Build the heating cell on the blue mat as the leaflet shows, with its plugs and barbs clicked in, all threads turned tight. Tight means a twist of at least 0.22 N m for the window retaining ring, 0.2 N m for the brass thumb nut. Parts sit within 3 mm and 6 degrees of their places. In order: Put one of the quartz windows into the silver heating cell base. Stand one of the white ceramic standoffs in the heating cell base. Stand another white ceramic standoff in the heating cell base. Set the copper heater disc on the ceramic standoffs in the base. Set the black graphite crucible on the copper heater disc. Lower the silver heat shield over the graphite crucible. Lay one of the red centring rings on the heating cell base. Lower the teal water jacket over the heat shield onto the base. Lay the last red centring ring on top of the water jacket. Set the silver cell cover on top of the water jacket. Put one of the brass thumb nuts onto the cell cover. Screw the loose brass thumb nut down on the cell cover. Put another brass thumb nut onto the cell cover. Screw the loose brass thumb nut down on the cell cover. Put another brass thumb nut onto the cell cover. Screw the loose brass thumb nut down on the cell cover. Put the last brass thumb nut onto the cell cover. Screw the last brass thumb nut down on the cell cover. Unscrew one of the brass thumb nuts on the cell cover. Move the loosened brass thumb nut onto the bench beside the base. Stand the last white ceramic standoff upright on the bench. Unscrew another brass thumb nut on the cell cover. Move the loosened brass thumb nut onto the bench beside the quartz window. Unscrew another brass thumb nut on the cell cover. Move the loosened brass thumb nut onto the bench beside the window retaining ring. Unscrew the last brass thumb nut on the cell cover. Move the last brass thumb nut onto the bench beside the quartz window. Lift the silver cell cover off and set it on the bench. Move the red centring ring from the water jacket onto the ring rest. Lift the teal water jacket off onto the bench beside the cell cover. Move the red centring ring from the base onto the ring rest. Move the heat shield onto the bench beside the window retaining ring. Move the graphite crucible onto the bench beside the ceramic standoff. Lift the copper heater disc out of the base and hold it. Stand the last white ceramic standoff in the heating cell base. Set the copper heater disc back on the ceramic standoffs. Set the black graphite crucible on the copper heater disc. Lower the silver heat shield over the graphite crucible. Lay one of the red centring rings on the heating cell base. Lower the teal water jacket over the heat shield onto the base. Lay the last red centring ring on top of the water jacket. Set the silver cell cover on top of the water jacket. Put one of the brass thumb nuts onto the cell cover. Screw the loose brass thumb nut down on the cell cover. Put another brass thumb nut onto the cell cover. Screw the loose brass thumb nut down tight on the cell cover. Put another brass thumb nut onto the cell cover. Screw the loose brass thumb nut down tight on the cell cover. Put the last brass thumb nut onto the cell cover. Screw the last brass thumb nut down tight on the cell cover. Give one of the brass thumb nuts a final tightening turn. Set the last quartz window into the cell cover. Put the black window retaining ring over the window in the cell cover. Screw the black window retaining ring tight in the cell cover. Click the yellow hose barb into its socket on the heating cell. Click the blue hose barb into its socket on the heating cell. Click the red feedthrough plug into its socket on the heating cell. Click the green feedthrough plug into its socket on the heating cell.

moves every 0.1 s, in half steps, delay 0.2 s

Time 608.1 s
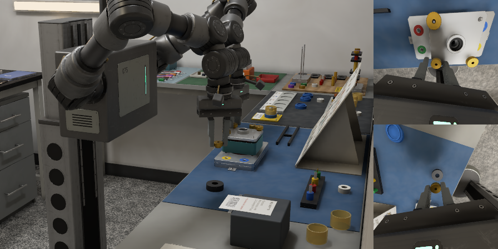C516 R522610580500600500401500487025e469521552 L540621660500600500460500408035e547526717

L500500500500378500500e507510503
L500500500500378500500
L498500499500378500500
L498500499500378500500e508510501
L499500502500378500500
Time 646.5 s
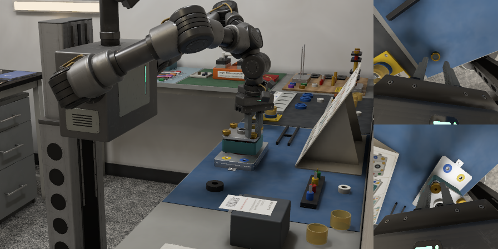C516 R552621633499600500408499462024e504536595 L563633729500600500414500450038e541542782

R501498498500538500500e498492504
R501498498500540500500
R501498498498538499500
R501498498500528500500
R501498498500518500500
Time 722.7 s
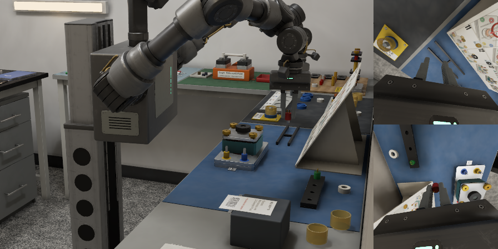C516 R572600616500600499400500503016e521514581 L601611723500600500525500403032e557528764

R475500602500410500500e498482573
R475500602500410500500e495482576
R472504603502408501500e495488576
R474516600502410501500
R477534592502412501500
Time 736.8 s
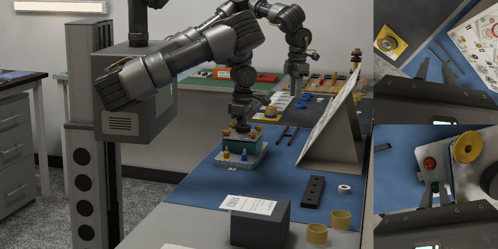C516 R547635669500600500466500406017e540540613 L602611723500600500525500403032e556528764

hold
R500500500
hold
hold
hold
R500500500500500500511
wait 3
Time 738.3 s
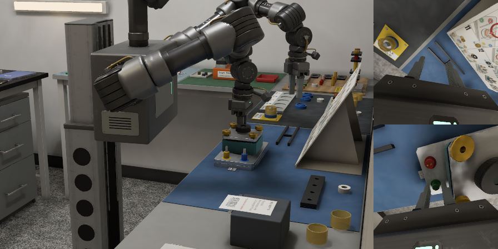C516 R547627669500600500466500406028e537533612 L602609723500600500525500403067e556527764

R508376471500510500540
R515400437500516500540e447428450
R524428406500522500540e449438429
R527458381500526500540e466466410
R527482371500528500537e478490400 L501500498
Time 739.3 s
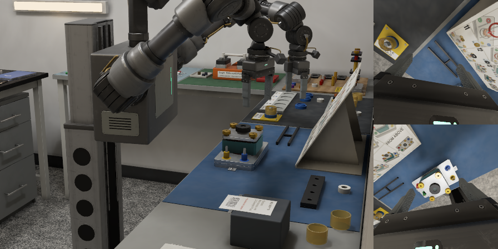C516 R555595626500600500430500429110e515513573 L602609723500600500524500403110e556527763

R467506371500530500500e432500409
R467528391497526501500e444506427
R472556415497522501500e469528433
R485566448500514500500e496536453
R495558476e510530476
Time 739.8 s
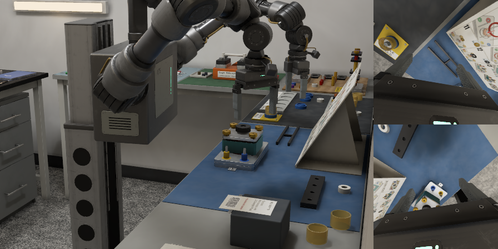C516 R547598594500600500412500452110e502516550 L601609723500600500524500403110e556527763

R498534495e513518495
R499512502
hold
hold
hold
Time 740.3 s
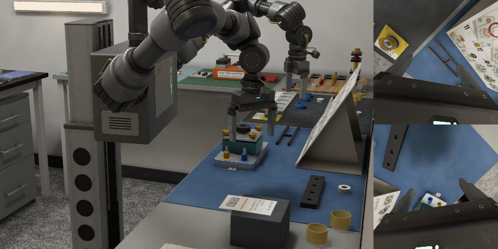C516 R546608590500600500410500456110e503521546 L601609723500600500525500403110e556527764

hold
hold
hold
hold
hold
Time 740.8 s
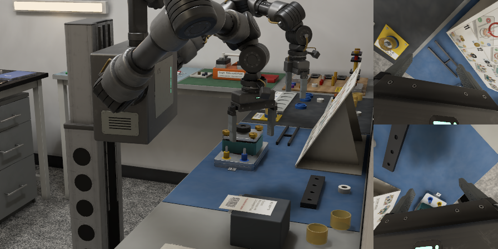C516 R546608590500600500410500456110e503521546 L601609723500600500525500403110e556527764

hold
hold
hold
hold
hold
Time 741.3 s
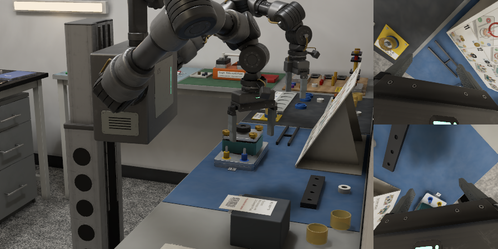C516 R546608590500600500410501456110e503521546 L601609723500600500525500403110e556527764

done
